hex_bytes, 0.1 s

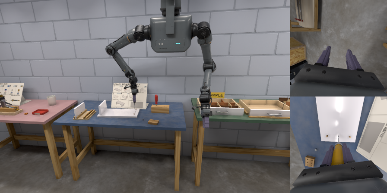R -132 588 1644, 0 100 0, -12 0 99, 27. L 424 616 1096, -7 86 -50, 9 50 86, 50. Base. Camera 748, -1 32 95, 100 4 0

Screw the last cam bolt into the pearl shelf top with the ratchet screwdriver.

80980A7F48177F09BAFFF800800800800800800776800800800
